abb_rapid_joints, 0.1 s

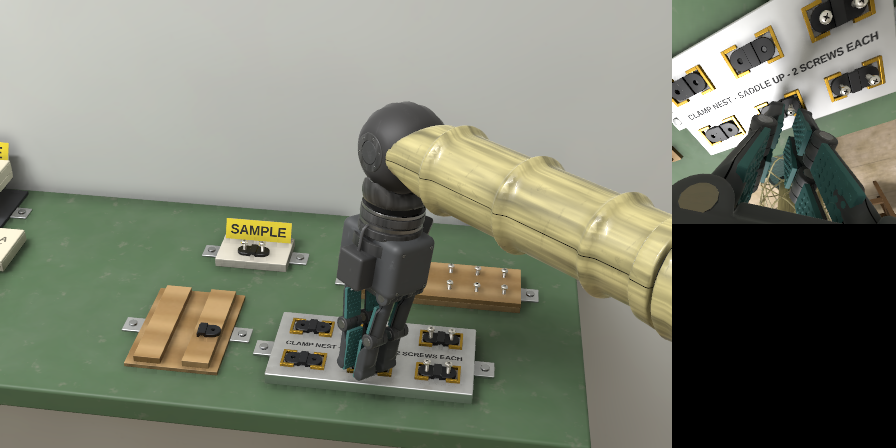R joints 101 31 78 92 -71 -85 -96, 765 -53 846, -16 7 -98, -43 -90 0, 12. Torso joints 497. Camera -6 -358 1533, 77 34 -54, 41 -91 0
MoveAbsJ [100.9,31.2,77.8,92.0,-71.0,-84.6,-96.5], vmax, fine, tool0;
g_MoveTo 12.3;
Set_torso [496.8];

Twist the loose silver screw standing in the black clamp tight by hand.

MoveAbsJ [101.1,31.7,77.5,92.5,-70.8,-82.3,-85.4], vmax, fine, tool0;
g_MoveTo 0.3;
Set_torso [497.6];
